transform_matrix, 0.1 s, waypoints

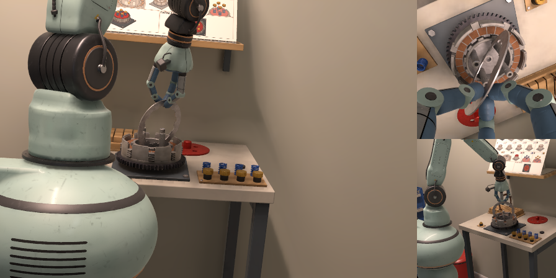R 343 -177 183, 18 15 -97, 76 61 23, 5, tips 0 -12 144, 8 5 143, -8 5 143. Base. Camera -1035 -135 431, 97 -11 -24, -9 -99 9
matrix: -0.625 0.759 0.183 0.343 0.780 0.608 0.147 -0.177 0.000 0.234 -0.972 0.183; gripper: 0.005; thumb: 0.000 -0.012 0.144; index: 0.008 0.005 0.143; middle: -0.008 0.005 0.143
base: 0.000 0.000 0.000

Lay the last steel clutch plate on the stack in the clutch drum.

matrix: -0.635 0.752 0.174 0.343 0.772 0.620 0.137 -0.178 -0.005 0.221 -0.975 0.183; gripper: 0.007; thumb: 0.000 -0.014 0.146; index: 0.012 0.007 0.146; middle: -0.010 0.006 0.146
base: -0.001 0.000 0.000
